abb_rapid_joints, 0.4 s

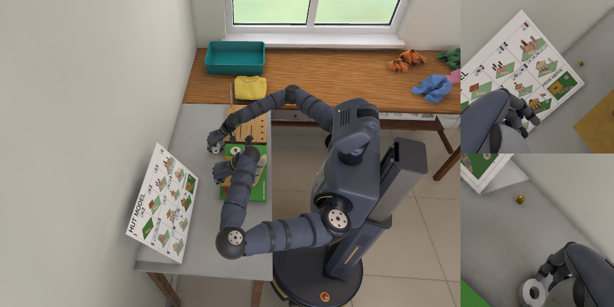R joints 81 43 -94 85 68 -44 26, 646 -183 15, 0 0 -100, 91 43 0, 19, tips 15 23 124, 15 70 126, 7 44 68, -10 40 60, -21 39 55. L joints 105 37 -88 122 68 -94 91, 483 98 209, 0 0 -100, -99 -13 0, 27, tips 14 -17 124, 15 -76 126, 6 -43 74, -10 -40 66, -21 -40 59. Torso joints 573. Base. Camera 201 717 1187, 24 -59 -77, -94 -33 -4
T_ROB_R: MoveAbsJ [80.8,42.9,-94.3,85.3,68.4,-44.2,25.9], vmax, fine, tool0;
T_ROB_R: g_MoveTo 18.9;
T_ROB_R: Set_thumb [14.9,22.7,124.2];
T_ROB_R: Set_index [14.7,69.5,125.7];
T_ROB_R: Set_middle [6.6,43.6,67.9];
T_ROB_R: Set_ring [-9.7,39.8,60.4];
T_ROB_R: Set_little [-20.8,39.0,54.7];
T_ROB_L: MoveAbsJ [104.8,36.8,-88.2,122.4,68.5,-94.2,91.5], vmax, fine, tool0;
T_ROB_L: g_MoveTo 27.3;
T_ROB_L: Set_thumb [14.4,-17.5,124.3];
T_ROB_L: Set_index [15.1,-76.1,125.6];
T_ROB_L: Set_middle [6.2,-43.4,74.4];
T_ROB_L: Set_ring [-10.2,-40.0,65.9];
T_ROB_L: Set_little [-21.1,-39.6,59.2];
Set_torso [572.7];
Set_base [0.0,0.0,0.0];

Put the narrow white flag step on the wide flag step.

T_ROB_R: MoveAbsJ [82.0,44.0,-93.7,87.4,68.7,-46.0,26.4], vmax, fine, tool0;
T_ROB_R: g_MoveTo 4.4;
T_ROB_R: Set_thumb [16.0,33.1,122.4];
T_ROB_R: Set_index [16.2,58.5,123.3];
T_ROB_R: Set_middle [6.6,43.6,64.4];
T_ROB_R: Set_ring [-10.1,40.3,57.8];
T_ROB_R: Set_little [-21.0,40.0,52.3];
T_ROB_L: MoveAbsJ [104.8,36.9,-88.2,122.5,68.5,-94.3,91.5], vmax, fine, tool0;
T_ROB_L: g_MoveTo 27.6;
T_ROB_L: Set_thumb [14.6,-16.8,124.4];
T_ROB_L: Set_index [14.9,-76.4,125.6];
T_ROB_L: Set_middle [6.2,-43.5,74.6];
T_ROB_L: Set_ring [-10.3,-39.9,65.7];
T_ROB_L: Set_little [-20.7,-39.6,59.3];
